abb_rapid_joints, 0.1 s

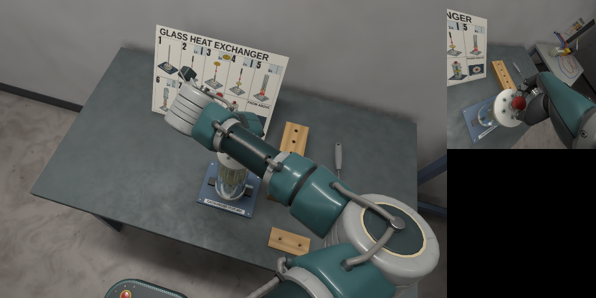R joints 73 45 -94 107 41 -97 119, 537 -199 315, 1 0 -100, 58 -81 1, 27, tips 9 24 124, 25 63 125, 7 68 126, -10 43 56, -22 42 51. Torso joints 890. Base. Camera 205 -234 918, 45 9 -89, 28 -96 4
MoveAbsJ [73.4,45.4,-93.5,107.3,41.1,-97.1,119.4], vmax, fine, tool0;
g_MoveTo 26.5;
Set_thumb [8.8,23.9,124.3];
Set_index [25.1,62.5,124.7];
Set_middle [6.5,68.3,125.8];
Set_ring [-9.9,43.2,55.6];
Set_little [-21.8,42.2,50.9];
Set_torso [889.8];
Set_base [0.0,0.0,0.0];

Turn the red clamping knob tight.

MoveAbsJ [73.5,45.2,-93.5,107.0,41.6,-97.3,119.1], vmax, fine, tool0;
g_MoveTo 27.9;
Set_thumb [7.8,24.2,124.0];
Set_index [25.1,63.5,123.7];
Set_middle [6.5,71.3,125.8];
Set_ring [-10.0,43.5,55.4];
Set_little [-21.4,42.1,50.9];
Set_base [-0.1,0.0,0.0];
